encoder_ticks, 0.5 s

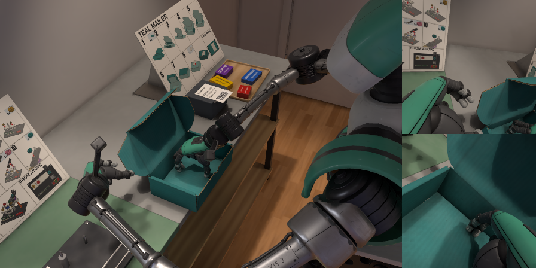R joints 76 32 -91 104 30 -71 78, 515 -24 757, 1 0 -100, 100 9 1, 69, tips 14 4 125, 24 89 126, 6 87 125, -10 40 66, -21 39 60. L joints 54 48 -36 81 98 -60 26, 607 185 906, -19 -80 -57, -98 10 18, 45, tips 15 -17 124, 24 -77 125, 6 -77 125, -10 -40 66, -22 -39 59. Torso joints 203. Base. Camera 84 734 1635, 36 -68 -64, -89 -46 -1
2907,2414,1015,3237,2384,1238,2934,69,14,4,125,24,89,126,6,87,125,-10,40,66,-21,39,60,2661,2589,1643,2965,3166,1369,2345,45,15,-17,124,24,-77,125,6,-77,125,-10,-40,66,-22,-39,59,203,0,0,2048

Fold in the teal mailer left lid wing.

2896,2411,1005,3224,2372,1251,2940,51,16,17,124,23,83,125,6,82,125,-10,40,61,-20,40,55,2708,2556,1619,2919,3127,1364,2435,45,15,-17,124,24,-77,125,6,-77,125,-10,-40,66,-22,-39,59,202,0,0,2048
